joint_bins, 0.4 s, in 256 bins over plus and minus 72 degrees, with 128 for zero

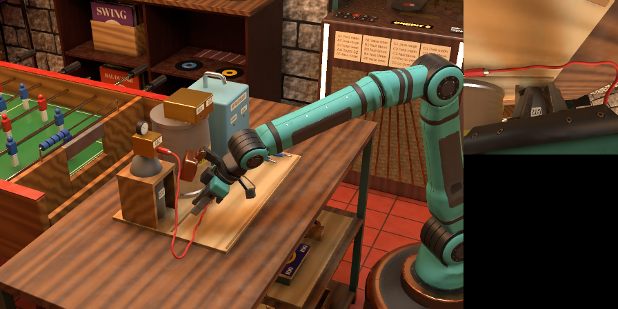R joints -53 10 96 -20 39 32, 591 627 73, 52 34 -78, -54 84 1, 32. Camera -278 1702 1029, 49 -71 -50, -83 -56 -2

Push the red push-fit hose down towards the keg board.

128 128 128 128 128 128 75
